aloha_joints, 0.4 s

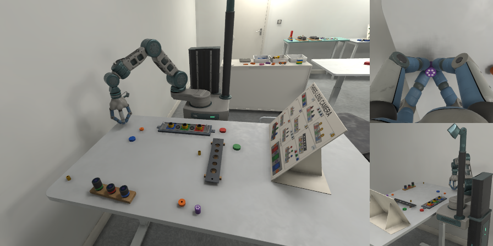R joints 101 -59 28 95 0 57 -80, 337 -442 37, 0 0 -100, 79 61 0, 13, tips 0 -17 156, 16 0 157, 0 15 156, -17 0 156. Torso joints 580. Base. Camera 1165 189 568, -82 -23 -52, -23 97 -7
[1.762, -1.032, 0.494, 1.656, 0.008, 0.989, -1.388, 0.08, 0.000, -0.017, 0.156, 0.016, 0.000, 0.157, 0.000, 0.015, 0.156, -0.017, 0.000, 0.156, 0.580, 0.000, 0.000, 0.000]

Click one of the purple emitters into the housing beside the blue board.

[1.760, -1.172, 0.296, 1.849, 0.011, 0.992, -1.277, 0.00, 0.000, 0.000, 0.146, -0.013, 0.000, 0.139, 0.000, -0.012, 0.139, 0.010, 0.000, 0.139, 0.580, 0.000, 0.000, 0.000]
